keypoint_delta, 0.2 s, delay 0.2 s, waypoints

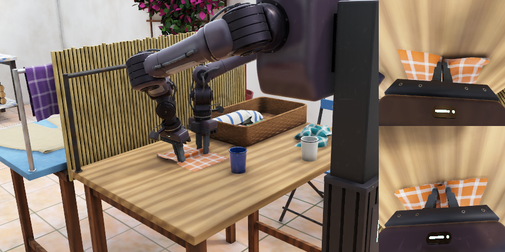R 20 568 1529, -4 100 -4, 68 -1 -74, 24. L -60 568 1453, 18 97 17, -67 0 74, 3. Camera 583, -2 29 96, 100 5 0

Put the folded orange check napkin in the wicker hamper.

R498500501496500507506501497 L500504498502501496496501503
